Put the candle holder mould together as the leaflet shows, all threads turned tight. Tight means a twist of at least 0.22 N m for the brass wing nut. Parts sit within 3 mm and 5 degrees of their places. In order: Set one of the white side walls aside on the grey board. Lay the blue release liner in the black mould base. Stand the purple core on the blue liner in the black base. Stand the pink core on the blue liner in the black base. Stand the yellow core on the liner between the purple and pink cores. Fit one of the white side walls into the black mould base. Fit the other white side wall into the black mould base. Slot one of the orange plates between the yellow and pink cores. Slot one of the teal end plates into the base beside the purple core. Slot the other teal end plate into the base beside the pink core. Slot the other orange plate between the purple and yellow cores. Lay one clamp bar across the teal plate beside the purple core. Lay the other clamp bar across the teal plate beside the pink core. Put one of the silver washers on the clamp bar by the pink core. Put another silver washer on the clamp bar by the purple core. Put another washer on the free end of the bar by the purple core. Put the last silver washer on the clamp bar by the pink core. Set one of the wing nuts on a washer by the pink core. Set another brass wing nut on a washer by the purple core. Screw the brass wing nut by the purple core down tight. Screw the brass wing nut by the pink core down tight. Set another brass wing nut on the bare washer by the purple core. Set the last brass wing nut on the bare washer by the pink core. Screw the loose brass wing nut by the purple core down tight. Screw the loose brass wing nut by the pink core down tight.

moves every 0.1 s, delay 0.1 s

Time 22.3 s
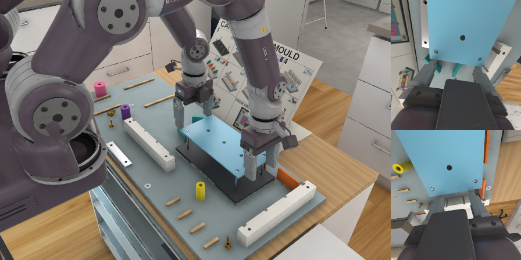C537 R542650403505600496579498562060e508533387 L501651455499600502421500439090e460538445

hold
R494502504 L504500496
R494504504 L504503496
R495506503 L504505496
R495508503 L504506496
R495507504 L504505496
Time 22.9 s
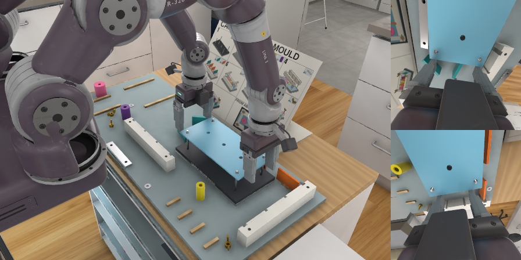C537 R542652402505600496579498562060e509535388 L501653455499600502421500439090e461541445

R495505504 L504503496
hold
hold
hold
R495502503 L505501496
R495506503 L505505496
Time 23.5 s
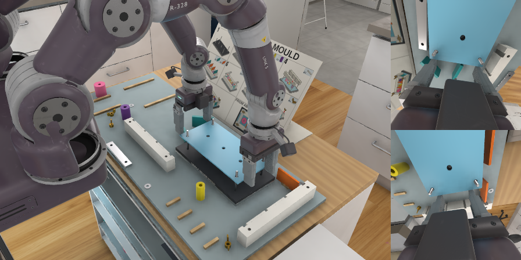C537 R542655403505600496579498562060e509537388 L501656455499600502421500439090e462542445

R495512503 L504510496
R495516504 L504514496
R495516504 L504515496
R495515504 L504513496
R495510504 L504508496
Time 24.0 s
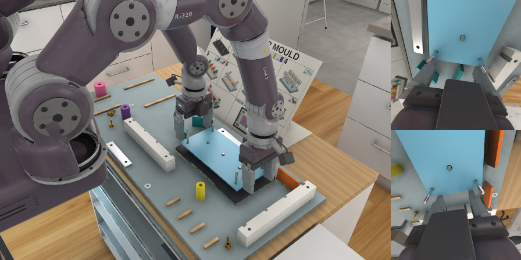C537 R542662403505600496579499562060e511544390 L501663455499600502421500438090e464549446

R495506503 L505505496
hold
L504499496
R496500502 L503499498
R498500500 L501499500
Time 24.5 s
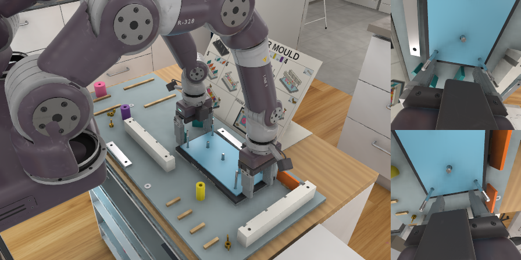C537 R542665403505600496579498562060e512545390 L501666455499600502421501439090e464550446

R500499498 L499499502
R501498496 L497499504
R501498496 L496499503
hold
R499499500
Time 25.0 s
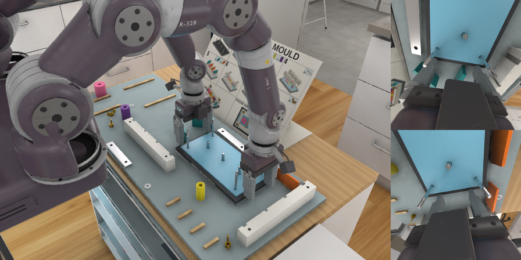C537 R543665401504600496579499561060e513545388 L501666456501600501421502439090e463550447

hold
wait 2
R498499501 L498499501
L498500501
R498499501 L498500501
hold
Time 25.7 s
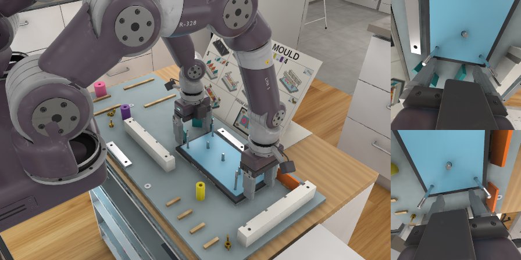C537 R543665402504600497579499561060e513546389 L501666457501600501421501439090e463550447

hold
L498494501
L497488501501499500500
L494481503501497500500
R499498500 L489476506500494500500
R499494500 L484474509499490500500
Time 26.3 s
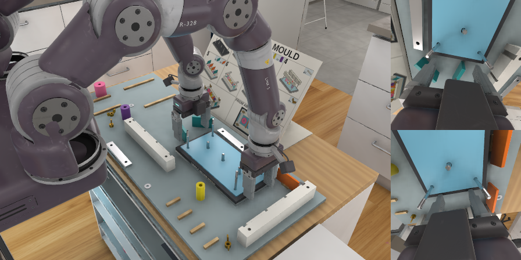C537 R543665402504600497579499561060e513545389 L499660458501600502423502436090e460542448

R499488500 L480475512500487500500
R498478501 L476480515500484500500
R496470502 L473485517500482500500
R492464505 L472489518500482500500
R487463509500500500482 L471493517500482501500
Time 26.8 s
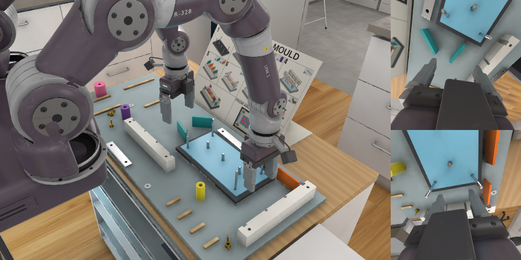C537 R542655402504600497579499561060e508535388 L487649465502600501444502417090e452531453

R481468516 L472494518500481501500
R474475523 L472495518500481500500
R467485528500500501500 L473495518500482500500
R463493532 L472494517500482500500
R461498533501500501500 L471494517500482500500
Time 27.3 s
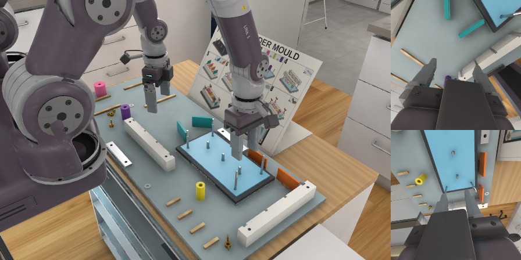C537 R529641414504600497579499561042e496524394 L472646475501600501477501403090e443526460

R460501534 L472494517500482501500
R460502534 L473494517500482501500
R461502533501500502500 L473495517500482500500
R459503534 L472494517500481500500
R460503534 L473494516500482501500
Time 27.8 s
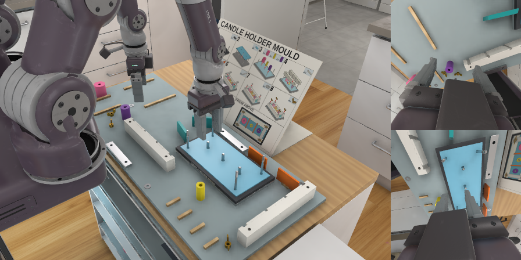C537 R507642433503600498579499561042e483525406 L456643485501600501512500401090e433522467

R460502534 L473494516500482501500
R460502534501501501500 L474494517500482500500
R460502535 L473494517500482500500
R460503533502500501500 L473494516500482501500
R461502534 L473494516500482501500
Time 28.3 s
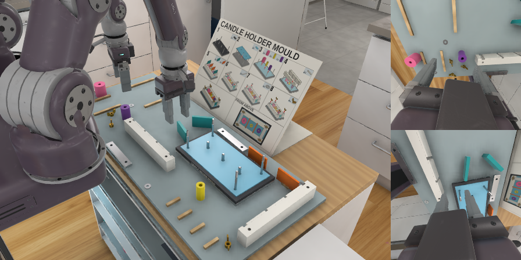C537 R485643452503600498579499561042e469529416 L441640495501600500546499411090e423519473

R461502533501500502500 L474494516501482501500
R460503533 L474494516501482501500
R460503534 L473494516500482500500
R461503533 L473494516500482500500
R461505533502500501500 L473495516500482501500
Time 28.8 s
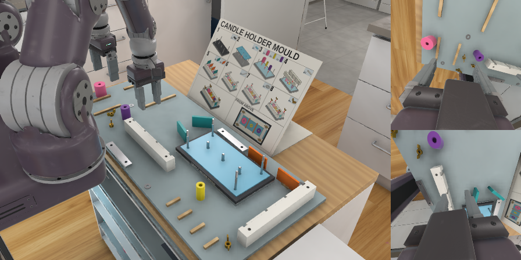C537 R464644470501600499579500561042e456537425 L426638504501600500574499432090e412517477

R464509530 L475500515500483501500
R469514527 L477505514500484501500
R475517521 L481509511500487501500
R482518514 L486511508501490500500
R490516507 L491510504501493500500
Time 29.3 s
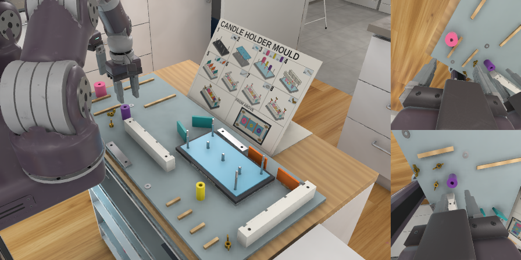C537 R447651485501600500579500561042e448552431 L414640512501600500590499457090e405521483

R495511503 L495508501
R498505501 L498504500500499501500
R500502499
hold
hold
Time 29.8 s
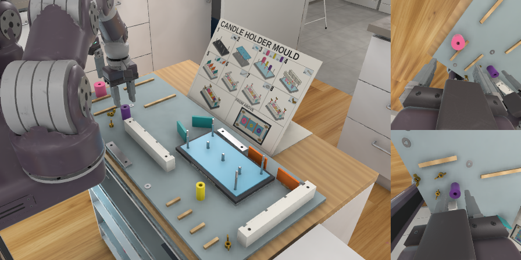C537 R445655487500600500579499561042e447555432 L412643513500600500592500461090e405523485

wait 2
R500499498 L500499498
R501499497 L500498497
hold
L500499498
hold
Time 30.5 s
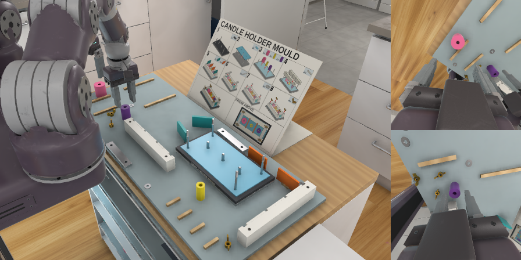C537 R445655487500600501579499561042e447555432 L412643513500600500592500461090e405523485

hold
L500499499
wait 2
R499504499
R499509499
R499513499
R499515499
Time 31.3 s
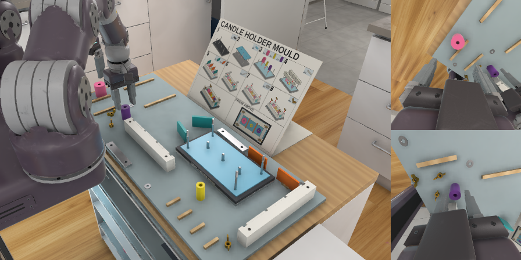C537 R445659487500600500579500561042e447558432 L412643513500600500592500461090e405523485

R499512498
R500508498
R500503499
hold
hold
